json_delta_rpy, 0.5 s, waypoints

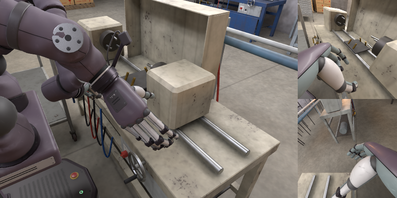R 418 -467 972, 73 4 -68, -19 -95 -25, 114, tips 15 -24 137, 21 109 141, 4 109 141, -13 110 136, -28 111 118. L 436 -73 797, 70 -17 -69, -26 -97 -2, 35, tips 15 -7 140, 15 -77 141, 7 -35 80, -9 -32 70, -22 -32 63. Camera 176 -791 1301, 44 69 -57, 84 -54 0

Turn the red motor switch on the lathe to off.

{"right": {"position": {"x": 0.0, "y": 0.2, "z": -0.1}}, "left": {"position": {"x": -33.4, "y": -27.9, "z": -203.6}, "rotation": {"roll": -5.3, "pitch": 9.3, "yaw": 18.9}, "grip": 0.31, "thumb": {"thumb_x": 0.0, "thumb_y": 0.1, "thumb_z": 0.0}, "index": {"index_x": 0.0, "index_y": -0.1, "index_z": 0.0}, "middle": {"middle_x": 0.0, "middle_y": 0.0, "middle_z": 0.4}, "ring": {"ring_x": 0.5, "ring_y": 0.0, "ring_z": 0.0}, "little": {"little_x": 0.0, "little_y": 0.2, "little_z": 0.2}}}
